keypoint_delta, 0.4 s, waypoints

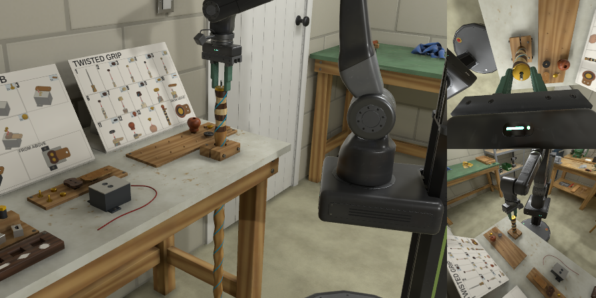R 0 385 1446, 0 100 0, -78 0 62, 35. Base. Camera 600, 1 37 93, 100 -2 0

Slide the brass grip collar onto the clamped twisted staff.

R500502500511500492490500508 B500500500
